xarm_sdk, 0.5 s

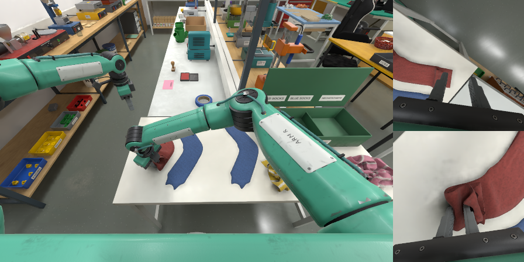R 477 191 18, 11 -6 -99, 88 -46 13, 19. L 717 324 159, 0 0 -100, 90 44 0, 40. Base. Head 0 49. Camera 134 2 631, 66 0 -75, 0 -100 0
right.set_servo_cartesian([476.6, 190.6, 17.8, 172.6, 0.2, 62.5])
right.set_gripper_position(148)
left.set_servo_cartesian([717.4, 324.4, 158.9, 179.8, 0.2, 115.9])
left.set_gripper_position(312)
base.move(0.0, 0.0, 0.0)
head.move(-0.1, 48.6)

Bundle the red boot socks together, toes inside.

right.set_servo_cartesian([481.8, 187.6, 15.5, 172.8, 0.5, 62.6])
right.set_gripper_position(75)
left.set_servo_cartesian([717.6, 324.5, 158.7, 179.8, 0.2, 115.9])
base.move(0.0, 0.1, 0.0)
